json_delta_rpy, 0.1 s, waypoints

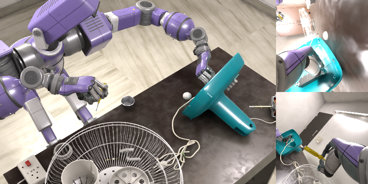R 519 -11 292, 48 39 -78, 52 60 61, 2, tips 18 34 106, 19 57 108, 6 45 63, -10 43 55. L 552 513 52, 86 18 -47, -21 98 0, 0, tips 15 -36 125, 16 -58 126, 7 -44 67, -10 -42 59. Camera 1203 -369 1143, -55 40 -73, 61 79 -3

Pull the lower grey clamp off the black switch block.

{"right": {"position": {"x": 0.0, "y": 0.0, "z": 0.2}, "rotation": {"roll": 0.1, "pitch": 0.3, "yaw": 0.1}, "grip": 0.01, "thumb": {"thumb_x": 0.8, "thumb_y": 6.9, "thumb_z": -2.9}, "index": {"index_x": 1.7, "index_y": -7.6, "index_z": -4.1}, "middle": {"middle_x": 0.0, "middle_y": 0.0, "middle_z": -0.1}, "ring": {"ring_x": 0.0, "ring_y": -0.4, "ring_z": 0.3}}, "left": {"position": {"x": -6.4, "y": -1.4, "z": 2.4}, "grip": 0.01, "thumb": {"thumb_x": 1.4, "thumb_y": -6.5, "thumb_z": -1.9}, "index": {"index_x": 0.6, "index_y": 4.6, "index_z": -1.3}, "middle": {"middle_x": 0.0, "middle_y": 0.0, "middle_z": 0.1}, "ring": {"ring_x": 0.0, "ring_y": 0.6, "ring_z": -1.3}}}
